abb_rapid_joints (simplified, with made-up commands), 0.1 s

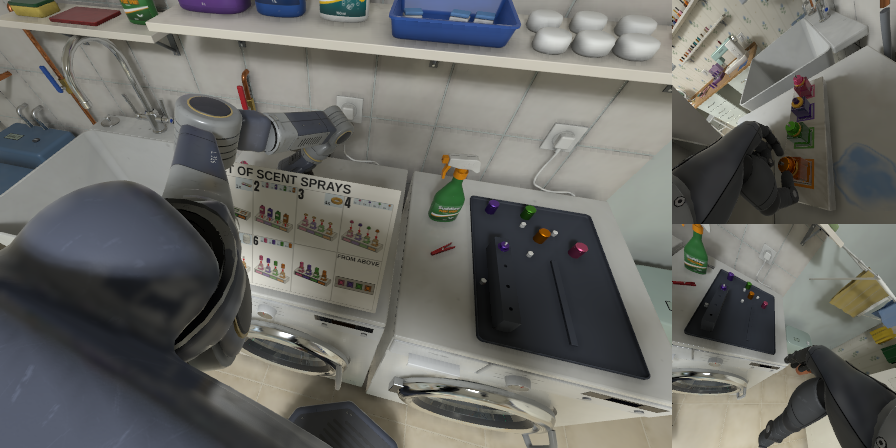R joints 96 49 -58 132 62 -101 11, 344 -341 255, 0 0 -100, 100 0 0, 96, tips 15 -12 123, 21 106 124, 4 106 125, -13 107 122, -28 104 102. L joints 48 82 -113 50 73 -94 137, 479 511 82, 0 0 -100, 66 -75 0, 14, tips 18 -27 106, 17 -67 108, 6 -45 67, -10 -42 60, -21 -40 54. Torso joints 671. Base. Head 39 52. Camera 91 48 676, 48 39 -79, 63 -78 0
T_ROB_R: MoveAbsJ [95.6,49.4,-57.9,131.6,61.8,-101.1,10.7], v10, fine, tool0;
T_ROB_R: g_MoveTo 96.0;
T_ROB_R: Set_thumb [15.0,-12.1,123.1];
T_ROB_R: Set_index [21.1,105.7,124.2];
T_ROB_R: Set_middle [4.0,106.3,125.3];
T_ROB_R: Set_ring [-12.5,106.7,121.6];
T_ROB_R: Set_little [-28.1,104.4,102.2];
T_ROB_L: MoveAbsJ [48.1,82.0,-112.7,49.9,72.6,-94.2,137.5], v10, fine, tool0;
T_ROB_L: g_MoveTo 14.1;
T_ROB_L: Set_thumb [17.7,-26.9,106.3];
T_ROB_L: Set_index [17.2,-66.9,108.3];
T_ROB_L: Set_middle [6.4,-45.3,66.5];
T_ROB_L: Set_ring [-9.6,-41.9,59.9];
T_ROB_L: Set_little [-21.1,-40.3,54.0];
Set_torso [671.4];
Set_base [0.0,0.0,0.0];
Set_head [39.0,51.9];

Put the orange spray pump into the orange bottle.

T_ROB_R: MoveAbsJ [95.6,49.4,-57.9,131.5,61.7,-101.1,10.7], v10, fine, tool0;
T_ROB_R: Set_thumb [14.9,-12.0,123.1];
T_ROB_L: MoveAbsJ [48.1,82.0,-112.7,49.8,72.6,-94.2,137.4], v10, fine, tool0;
T_ROB_L: g_MoveTo 10.8;
T_ROB_L: Set_thumb [18.8,-29.9,106.3];
T_ROB_L: Set_index [18.2,-62.8,107.3];
T_ROB_L: Set_middle [6.4,-45.2,68.5];
T_ROB_L: Set_ring [-9.7,-42.0,60.1];
T_ROB_L: Set_little [-20.7,-40.5,55.1];
Set_base [0.0,0.1,0.0];
